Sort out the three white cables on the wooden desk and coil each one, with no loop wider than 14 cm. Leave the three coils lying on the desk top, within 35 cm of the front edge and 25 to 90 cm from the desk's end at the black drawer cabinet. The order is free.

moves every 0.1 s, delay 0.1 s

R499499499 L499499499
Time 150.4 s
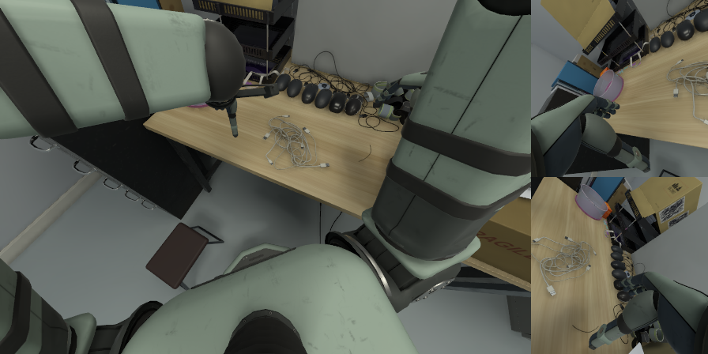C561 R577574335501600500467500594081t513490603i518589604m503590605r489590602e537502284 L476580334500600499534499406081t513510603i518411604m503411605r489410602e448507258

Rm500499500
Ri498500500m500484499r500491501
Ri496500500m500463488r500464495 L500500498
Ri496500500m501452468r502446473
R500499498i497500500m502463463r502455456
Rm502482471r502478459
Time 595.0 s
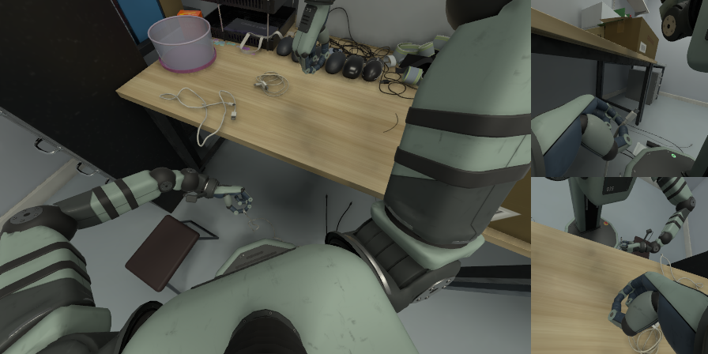C561 R532561358549586514428549451000t514534590i516543592m505537558r491534552e545508295 L484628291552545427415515449000t514469590i516456592m505463553r492463547e391584267

L497448504490498496500
L498448504491497496500e493496493
L499447505492496497500
L499448505493495498500
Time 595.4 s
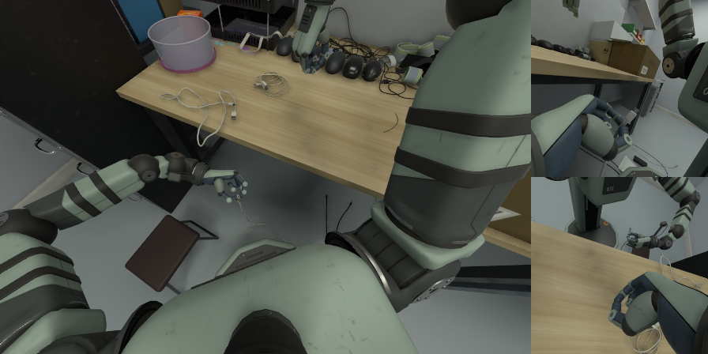C561 R532561358549586514428549451000t514534590i516543592m505537558r491534552e545508295 L483606294557531424418512444000t514469590i516457592m505463553r492463547e388581263

L500447505493495498500
L501448505493495498500
L501448505493496498500
L500448505493496498500e500495500
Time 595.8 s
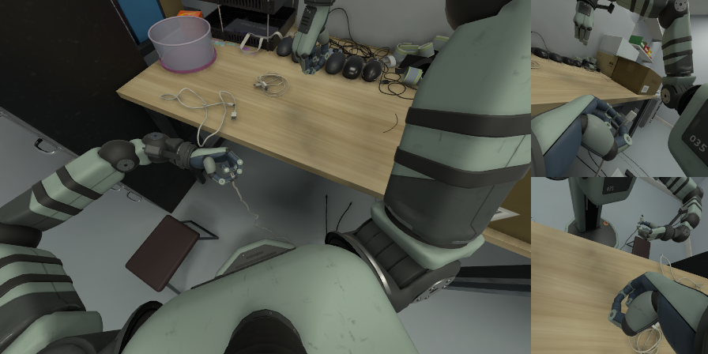C561 R532561358549586514429549451000t514534590i516543592m505537558r491534552e545508295 L483586296562524425422508438000t514469590i516457592m505463553r492463547e386578261

L500447505493495497500t502486493i503513491
L501448505494495497500t502486492i503514490
L501447506494495497500i503513491
L501448506495495496500t502488494i503512492
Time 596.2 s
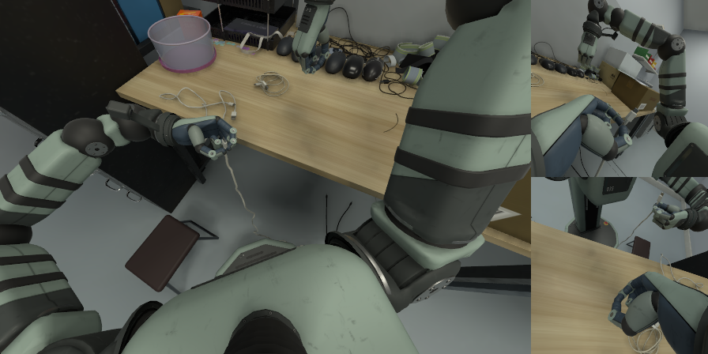C561 R532561358549586514429549451000t514534590i516543592m505537558r491534552e545508295 L483561299568513428427504431000t514469590i516457592m505463553r492463547e386572262

L502448506496494496500t501490495i502510494
L502447507496494495500t501493497i502507496
L502448507496494495500e507490510
L502448507497494495500
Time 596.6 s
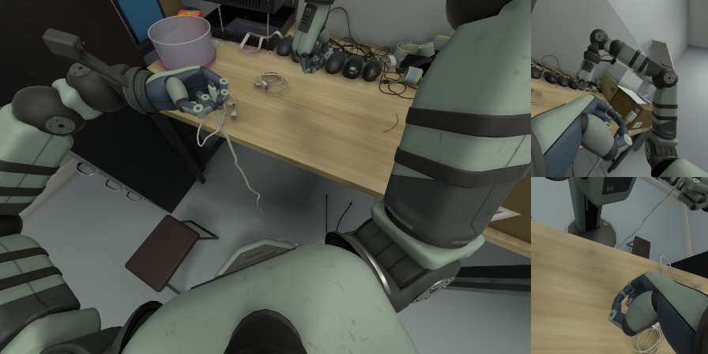C561 R532561358549586514428549451000t514534590i516543592m505537558r491534552e545508295 L484538302575504434433503425000t514469591i516457592m505463553r492463547e389567265

L502448507497493495500t501492496i502508495
L502447507496493495500
L502448506496494495500
L502448507497494495500t501491495i502509494
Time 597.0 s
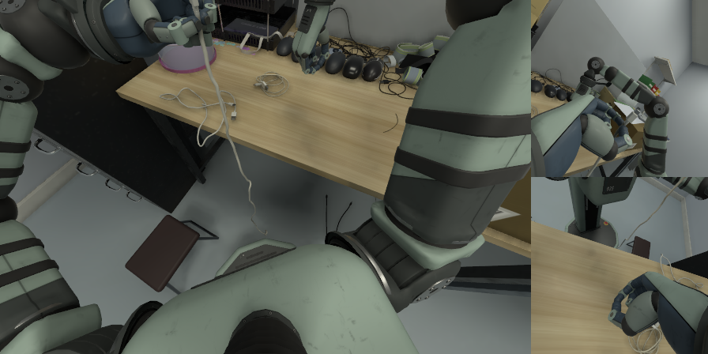C561 R532561358549586514429549451000t514534590i516543592m505537558r491534552e545508295 L485516306581496441441503419000t514469591i516457592m505463553r492463547e392558268

L502449506497494495500
L502449506497494495500
L502450505497494495500
L502451503499493495500
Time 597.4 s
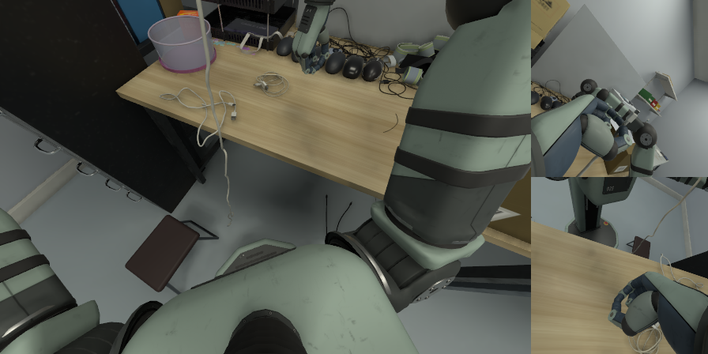C561 R532561358549586514429549451000t514534590i516543592m505537558r491534552e545508295 L486497309584489448448503415000t514469590i516457592m505463553r492463547e396550270

L501452502501493494500
L501453501502493494500t501493496i501507495
L502454501502493494500
L502454500502492494500
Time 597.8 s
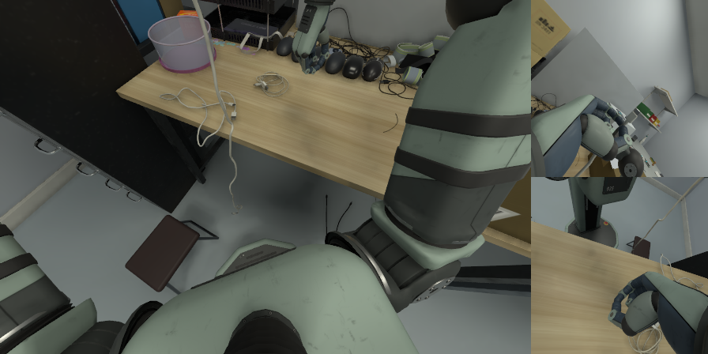C561 R532561358549586514429549451000t514534590i516543592m505537558r491534552e545508295 L486473312588481457458508410000t515469590i519457592m505463553r492463547e404535269

L501455500502492494500t500492497i497506496
L501454500502493494500
L501454501502493494500
L501454501502493494500t500492496
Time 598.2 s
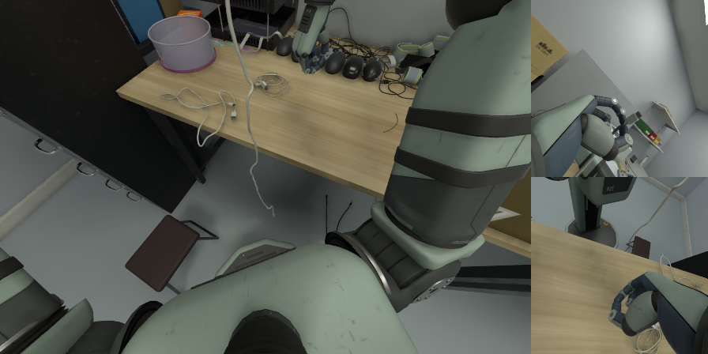C561 R532561358549586514429550451000t514534590i516543592m505537558r491534552e545508295 L487454313591475466469514406000t516469590i521458592m505463553r492463547e413524266

L501455500502493494500
L502455500502493494500t500491495i497507495
L502457500502493495500t500490495i497508495
L501471499501495496500t501488494i499510493
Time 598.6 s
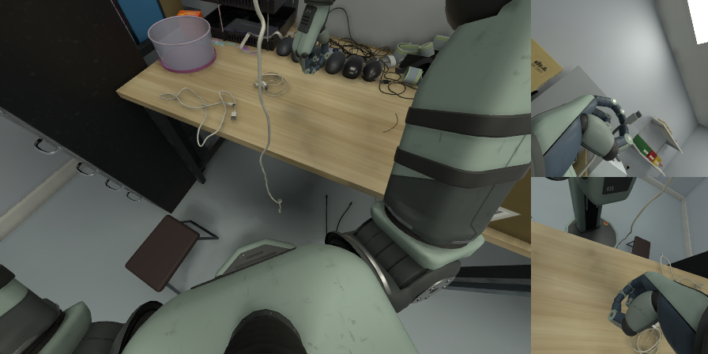C561 R532561358549586514429549451000t514534590i516543592m505537558r491534552e545508295 L488437314591469473478519404000t515469590i520457592m505463553r492463547e423515263

L500488498i501512492
Lt502486493i502513491
Lt502485492i503514490
Lt502485491
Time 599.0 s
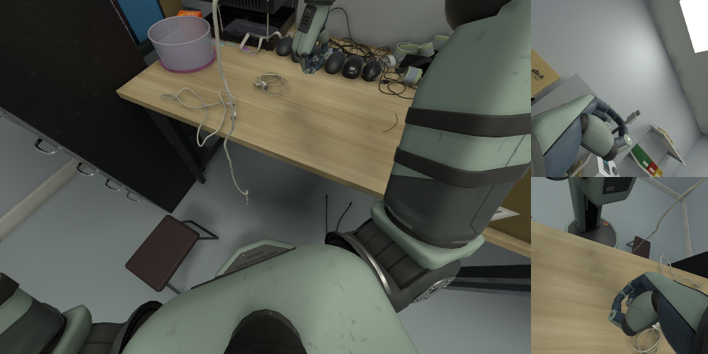C561 R532561358549586514429549451000t514534590i516543592m505537558r491534552e545508295 L488429314591466477483520404000t514469590i516457592m505463553r492463547e431510260

hold
L500500497
L500500497
L500500497
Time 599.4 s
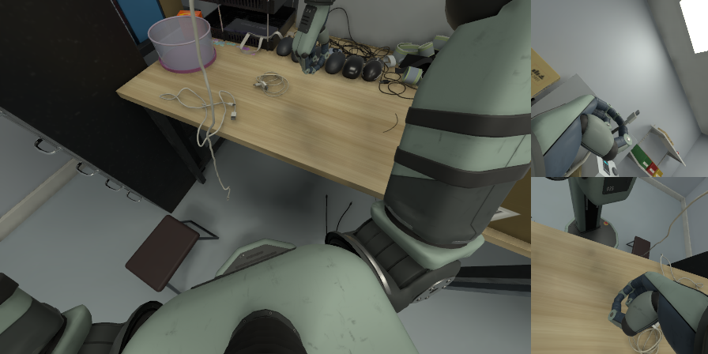C561 R532561358549586514428549451000t514534590i516543592m505537558r491534552e545508295 L488429314591466477483520404000t514469590i516457592m505463553r492463547e430510260

hold
hold
hold
hold
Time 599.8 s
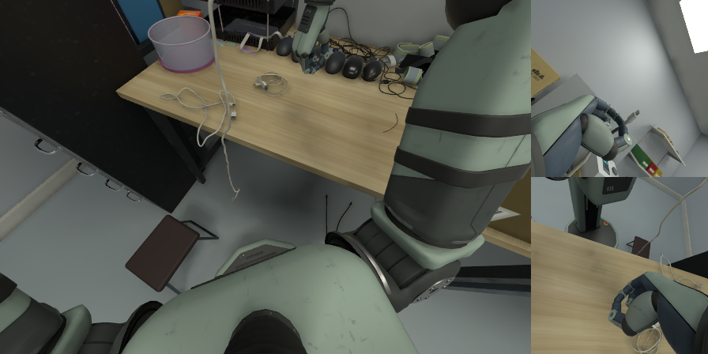C561 R532561358549586514428549451000t514534590i516543592m505537558r491534552e545508295 L488429314591466477483520404000t514469590i516457592m505463553r492463547e430510260

hold
hold
hold
hold
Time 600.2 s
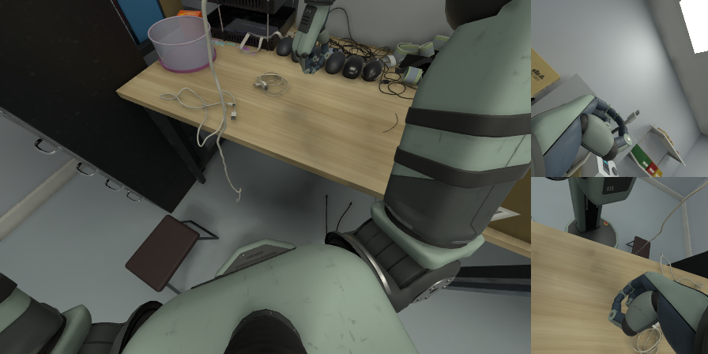C561 R532561358549586514428549451000t514534590i516543592m505537558r491534552e545508295 L488429314591466477483520404000t514469590i516457592m505463553r492463547e430510260

hold
hold
hold
hold
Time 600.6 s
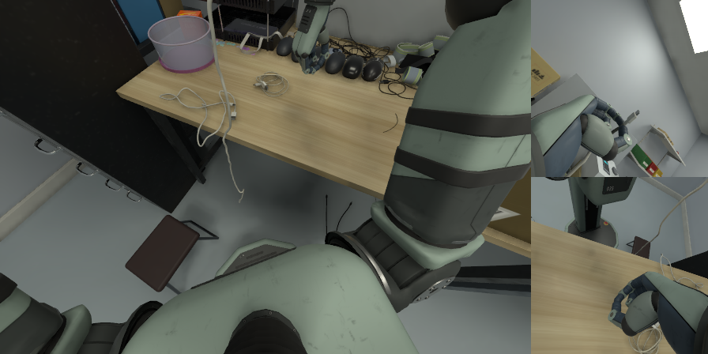C561 R532561358549586514428549451000t514534590i516543592m505537558r491534552e545508295 L488429314591466477483520404000t514469590i516457592m505463553r492463547e430510260

hold
hold
hold
hold
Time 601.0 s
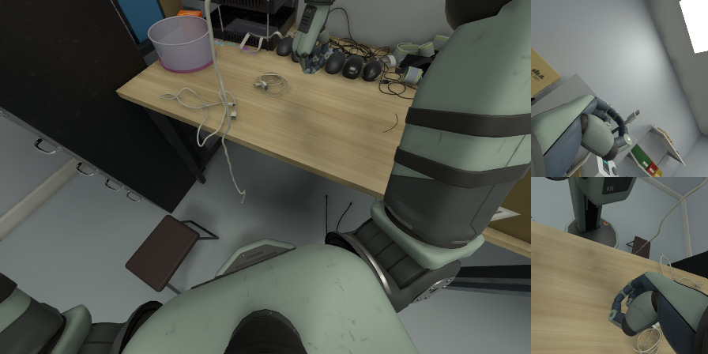C561 R532561358549586514428549451000t514534590i516543592m505537558r491534552e545508295 L488429314591466477483520404000t514469590i516457592m505463553r492463547e430510260

hold
hold
hold
hold
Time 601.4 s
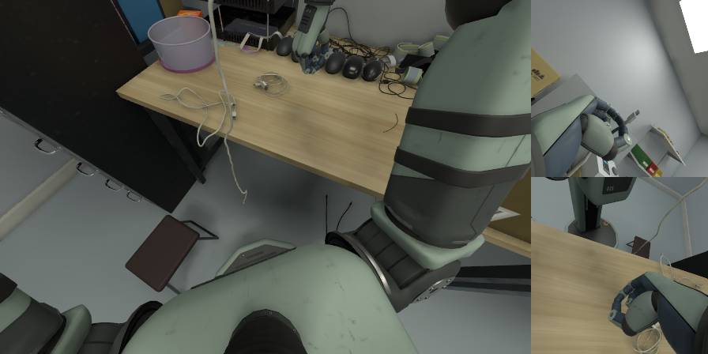C561 R532561358549586514428549451000t514534590i516543592m505537558r491534552e545508295 L488429314591466477483520404000t514469590i516457592m505463553r492463547e430510260

hold
hold
hold
hold
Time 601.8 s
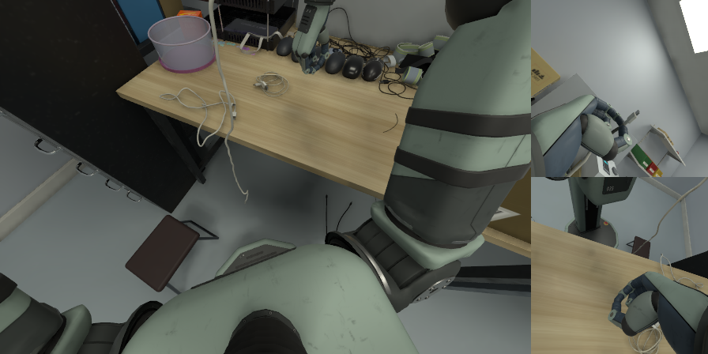C561 R532561358549586514428549451000t514534590i516543592m505537558r491534552e545508295 L488429314591466477483520404000t514469590i516457592m505463553r492463547e430510260

hold
hold
hold
hold
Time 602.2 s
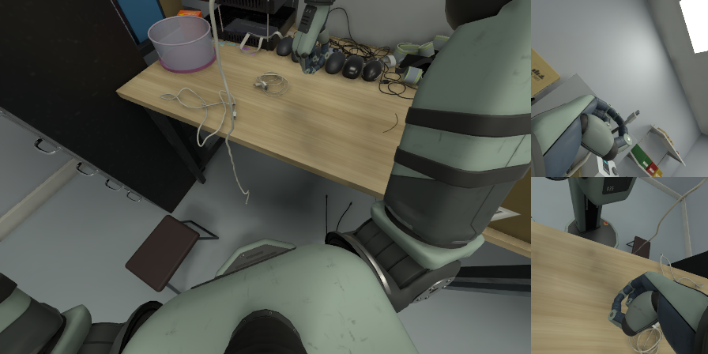C561 R532561358549586514428549451000t514534590i516543592m505537558r491534552e545508295 L488429314591466477483520404000t514469590i516457592m505463553r492463547e430510260

hold
hold
hold
hold
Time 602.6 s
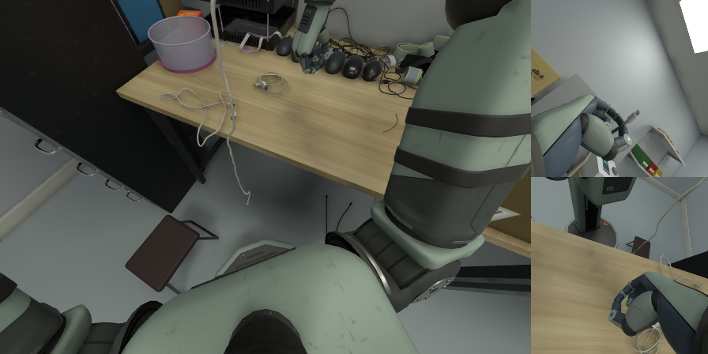C561 R532561358549586514428549451000t514534590i516543592m505537558r491534552e545508295 L488429314591466477483520404000t514469590i516457592m505463553r492463547e430510260

hold
hold
hold
hold
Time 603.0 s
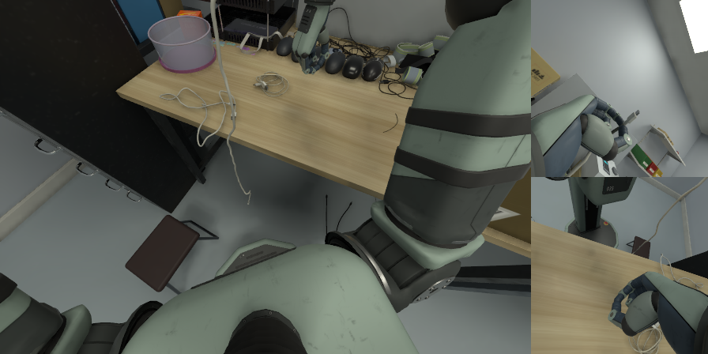C561 R532561358549586514428549451000t514534590i516543592m505537558r491534552e545508295 L488429314591466477483520404000t514469590i516457592m505463553r492463547e430510260

hold
hold
hold
hold
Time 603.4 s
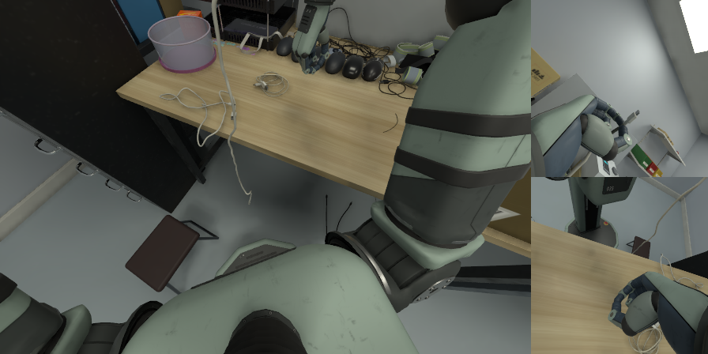C561 R532561358549586514428549451000t514534590i516543592m505537558r491534552e545508295 L488429314591466477483520404000t514469590i516457592m505463553r492463547e430510260

hold
hold
hold
hold
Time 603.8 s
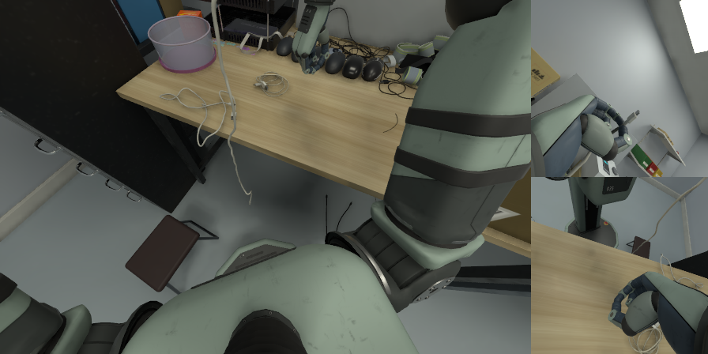C561 R532561358549586514428549451000t514534590i516543592m505537558r491534552e545508295 L488429314591466477483520404000t514469590i516457592m505463553r492463547e430510260

hold
hold
hold
hold
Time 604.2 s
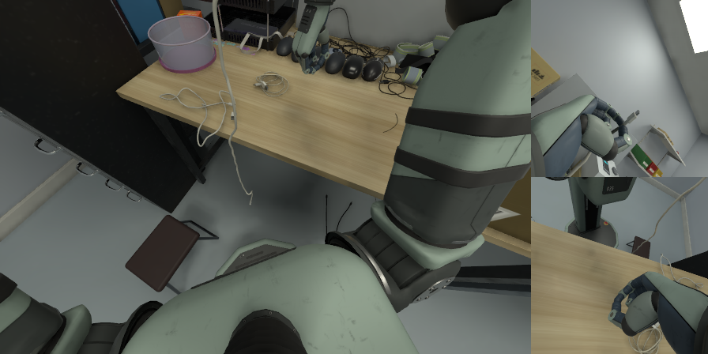C561 R532561358549586514428549451000t514534590i516543592m505537558r491534552e545508295 L488429314591466477483520404000t514469590i516457592m505463553r492463547e430510260

hold
hold
hold
hold
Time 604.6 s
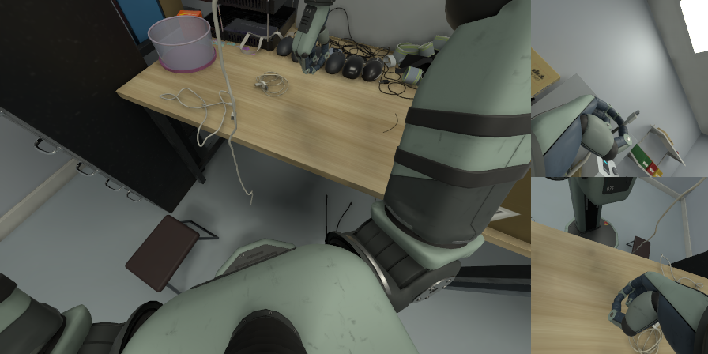C561 R532561358549586514428549451000t514534590i516543592m505537558r491534552e545508295 L488429314591466477483520404000t514469590i516457592m505463553r492463547e430510260

hold
hold
hold
hold
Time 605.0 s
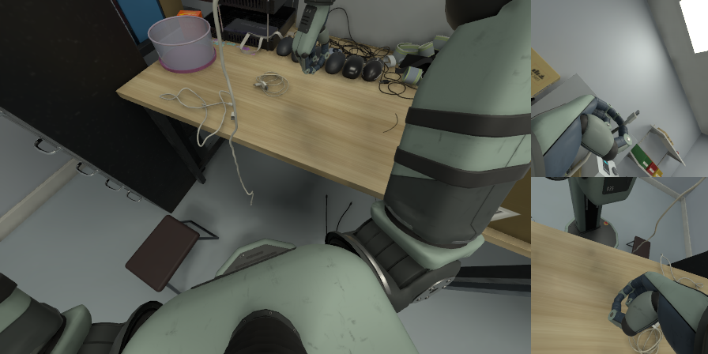C561 R532561358549586514428549451000t514534590i516543592m505537558r491534552e545508295 L488429314591466477483520404000t514469590i516457592m505463553r492463547e430510260

hold
hold
R500497499 L500497498
R500494499e499495501 L499494498e502494501
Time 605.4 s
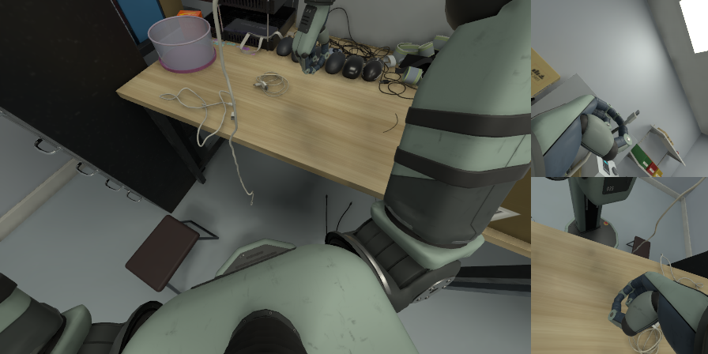C561 R532561358549586514428549451000t514534590i516543592m505537558r491534552e545508295 L488429314591466477483520404000t514469590i516457592m505463553r492463547e431510260

R500490498e499490501 L500490498e499491501
R499487498e499487501 L499487498e498488501
R500484499e500486502 L500485498e499485501
R500481499e500482502 L500481498t502486492e500482501
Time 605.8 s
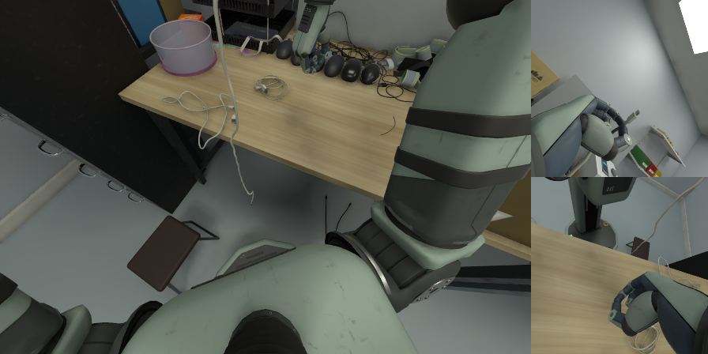C561 R532561358549586514428549451000t514534590i516543592m505537558r491534552e545507295 L488429314591466477483520404000t514469590i516457592m505463553r492463547e430509260

R500478499e500481502 L500479498t502490495i502510494e502479501
R500475499e500480502 L500476498t501493497i501508496e508476499
R500474499e501480502 L500474498e511475498
R500476498e500480502 L500475498i501508495e507477499
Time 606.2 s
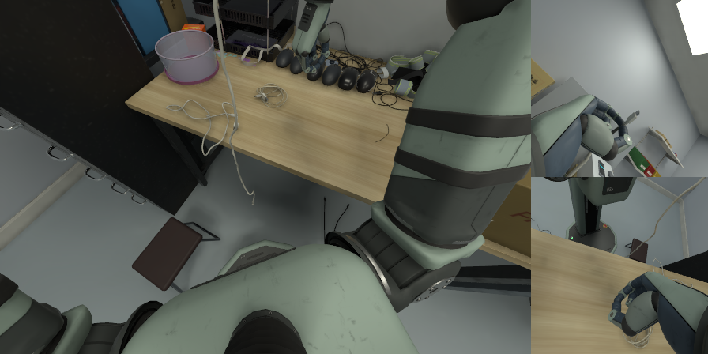C561 R532560358549586514428549451000t514534590i516543592m505537558r491534552e545508295 L488428314591466477483520404000t514469591i516456592m505463553r492463547e432510260

R500478498e500480502 L501478499e504478500
R500478499e500480502 L499479499e500479501
R500477499e500480502 L499477498e502478500
R500479499e499480502 L499479498e499480501
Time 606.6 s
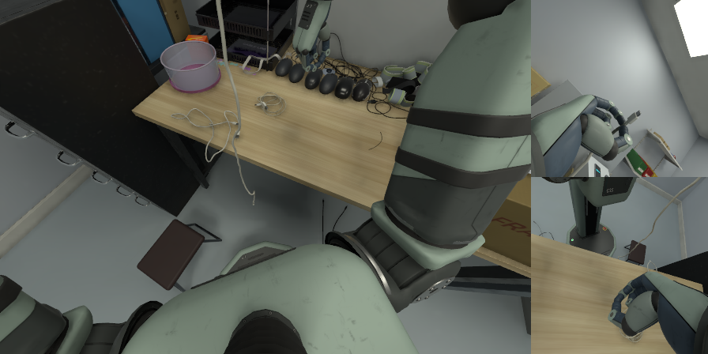C561 R532559358549586514428549451000t514534590i516543592m505537558r491534552e545506295 L488427314591466477483520404000t515469591i518457592m505463553r492463547e434508259

R500479499e499480502 L501479497e499480501
R499479499e499481502 L499479498e501480501
R499479499e500481502 L499479498e501480501
R500478498e500480502 L500478498e502479501
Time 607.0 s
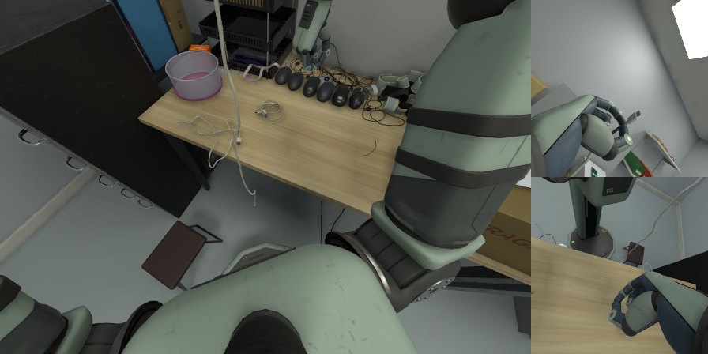C561 R532559358549586514428549451000t514534590i516543592m505537558r491534552e545506295 L488427314591466477483520403000t515469591i518457592m505463553r492463547e434508259

R500479498e500480502 L500479498e500480501
R500479499e499480502 L500480498e499480501
R500478499e499481502 L499479498e502479501
R500478499e500480502 L500478498e502479501
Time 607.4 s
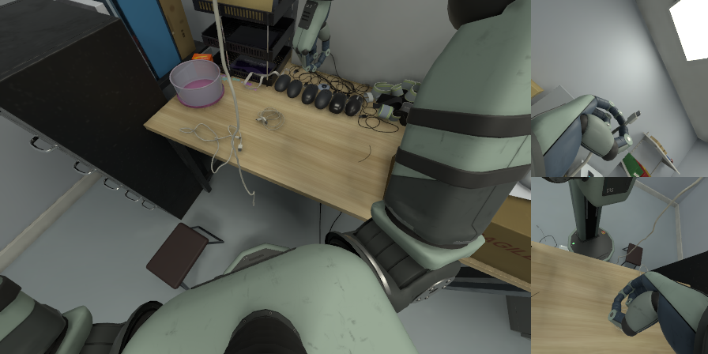C561 R532559358549586514428549451000t514534590i516543592m505537558r491534552e545506295 L488427314591466477483520404000t515469591i518457592m505463553r492463547e434508259

R500479498e500480502 L501479498e498480501
R500478498e500480502 L500478498e501479501
R500478499e499480502 L499478498e502479501
R500478499e499480502 L500479498e499480501
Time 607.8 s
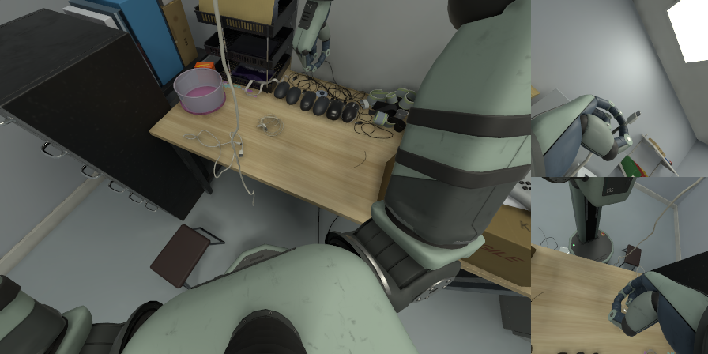C561 R532559358549586514428549451000t514534590i516543592m505537558r491534552e545506295 L488427314591466477483520403000t515469591i518457592m505463553r492463547e434508259

R500479498e499480502 L499480498e498481502
R499478498e500481502 L499479498e502479501
R499478499e500481503 L500479498e502479501
R500478499e500481503 L501478497e503479501
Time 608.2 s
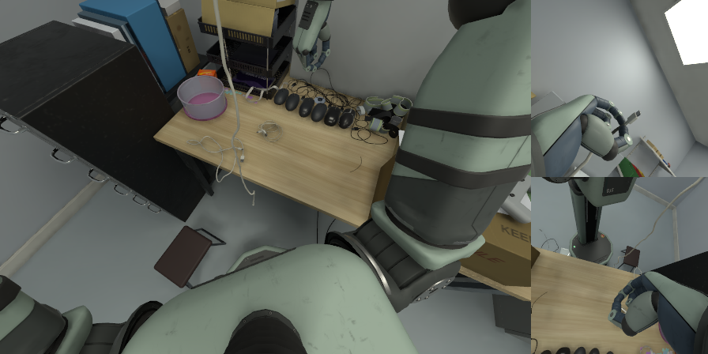C561 R532559358549586514428549451000t514534590i516543592m505537558r491534552e545506295 L488427314591466477483520403000t515469591i518457592m505463553r492463547e434508259

R501479499e499481502 L500479498e500480501
R500480498e499481502 L500481498e498481501
R499479498e499481502 L499480498e500480501
R500478499e500481502 L499478498e503479501
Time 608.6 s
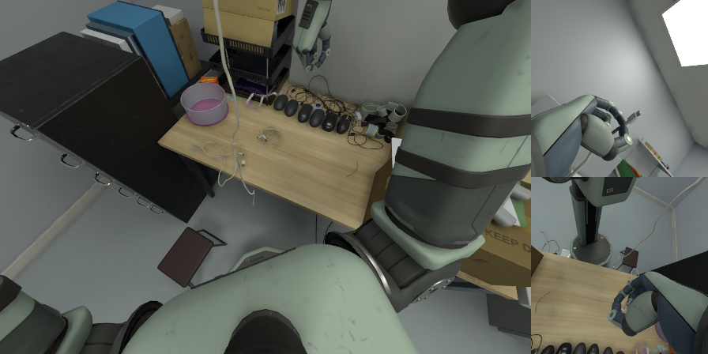C561 R532559358549586514428549451000t514534590i516543592m505537558r491534552e545506295 L488427314591466477483520404000t515469591i518457592m505463553r492463547e434508259

R500477499e500480502 L500478498e503479500
R500479498e500481502 L500479497e501480501
R500479498e500481502 L500480497e500480501
R500480498e499481502 L500481498e498481502
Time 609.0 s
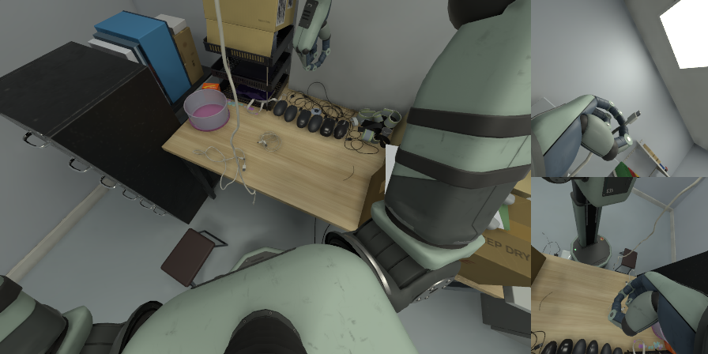C561 R532559358549586514428549451000t514534590i516543592m505537558r491534552e545506295 L488427314591466477483520404000t515469591i518457592m505463553r492463547e434508259

R500479499e499481502 L499480498e499480502
R499480499e499481503 L499480498e499480501
R499479498e499481503 L500479498e500480501
R500478498e500481502 L500478498e501479501
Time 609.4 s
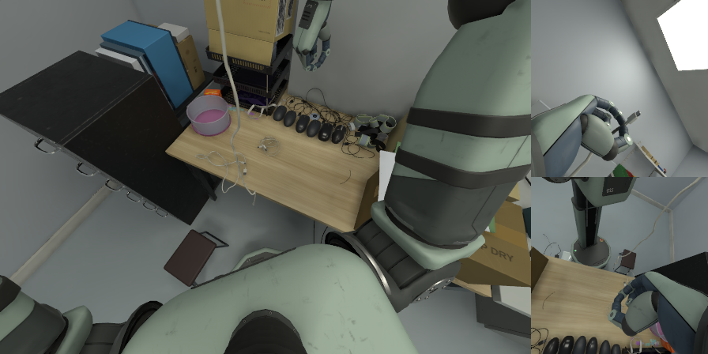C561 R532559358549586514428549451000t514534590i516543592m505537558r491534552e545508295 L488427314591466477483520404000t515469591i518457592m505463553r492463547e434509259

R501478498e500480502 L500478497e502479501
R500479498e499480502 L500480497e498480502
R500482498e499480502 L500483498e492483503
R499485499e498482503 L499486498e489486504
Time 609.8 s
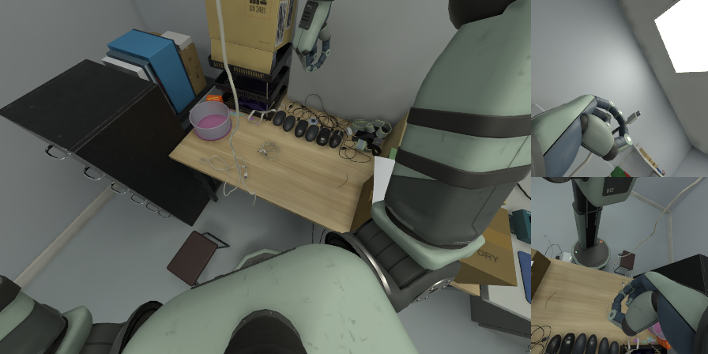C561 R532560358549586514428549451000t514534590i516543592m505537558r491534552e545506294 L488428313591466477483520404000t515469591i518457592m505463553r492463547e432508259

R499488499e499487503 L499489499e494489503
R499492499e499493503 L499492498e499493501
Le502497501
R501497498
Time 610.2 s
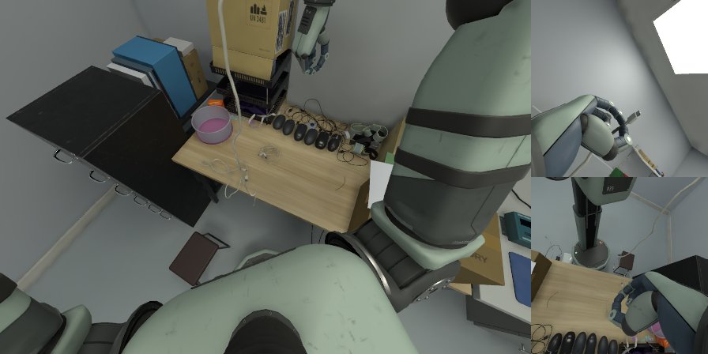C561 R532561358549586514428549451000t514534590i516543592m505537558r491534552e545507295 L488429314591466477483520403000t515469591i518457592m505463553r492463547e430510260

hold
hold
hold
hold
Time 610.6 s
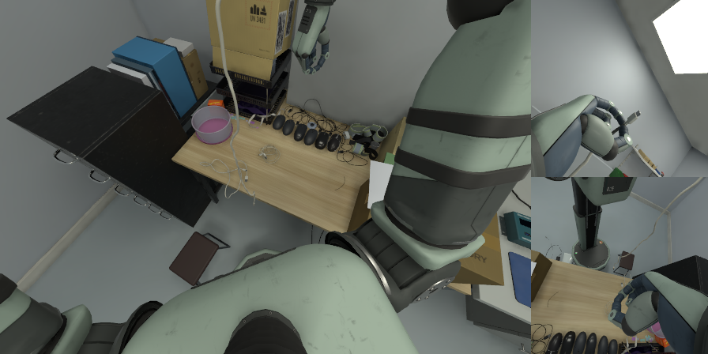C561 R532561358549586514428549451000t514534590i516543592m505537558r491534552e545507294 L488429314591466477483520404000t515469591i518457592m505463553r492463547e430510260

hold
hold
R501504496500499501500 L502494499501497499500
R502508495499498503500t501499500i500502500m500500501 L504489500502493497500
